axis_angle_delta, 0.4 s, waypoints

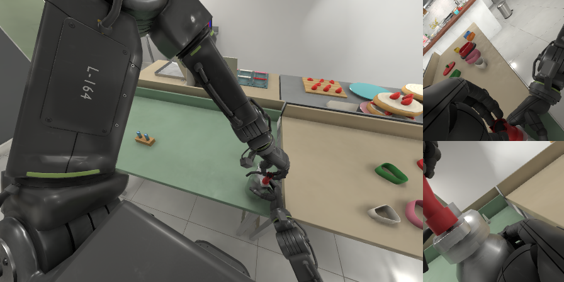R 420 -18 881, 33 92 -20, 94 -34 1, 66, tips 13 0 104, 18 78 105, 4 79 106, -10 79 102, -22 76 91. L 391 -32 1005, 1 -1 -100, -22 97 -1, 15, tips 12 -25 104, 20 -53 104, 5 -53 104, -8 -34 48, -18 -34 44. Base. Head 27 48. Camera 120 34 1399, 60 30 -75, 45 -89 0

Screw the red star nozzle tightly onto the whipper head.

right position: 0.1 0.2 -0.4; rotation: -0.36 0.89 -0.29 0.6; gripper: 5.1; thumb: -0.3 5.1 -1.3; index: -0.1 -2.8 -0.2; middle: 0.0 -1.5 -0.1; ring: 0.0 -0.8 0.0; little: 0.1 -0.2 0.0
left position: 0.2 0.3 -0.2; rotation: 0.02 0.01 -1.00 24.3; gripper: 0.1; thumb: 0.0 -1.3 -0.4; index: -0.1 0.3 -0.1; middle: 0.0 0.5 -0.1; ring: 0.0 -0.1 -0.1; little: 0.0 -0.1 0.1
base: 0.0 0.0 0.0
